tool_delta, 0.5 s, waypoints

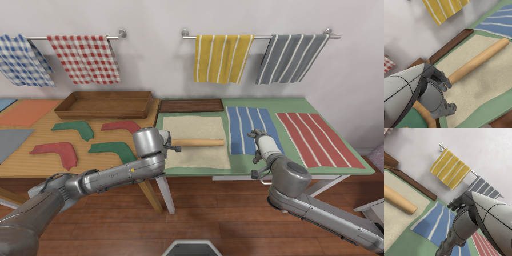R 264 515 378, 0 87 50, 0 -50 87, 104, tips 9 -10 133, 25 111 135, 6 112 135, -11 112 131. L -114 534 377, -1 100 2, 0 2 -100, 39, tips 14 -23 134, 25 -78 135, 6 -79 135, -11 -78 131. Base. Head 0 46. Camera 1427, 0 72 70, 100 0 0

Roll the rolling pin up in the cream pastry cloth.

R535497503511500500465t503519501i500480500m500479500r500479500 L500500503500500500501t500500500r500500500 B500500500
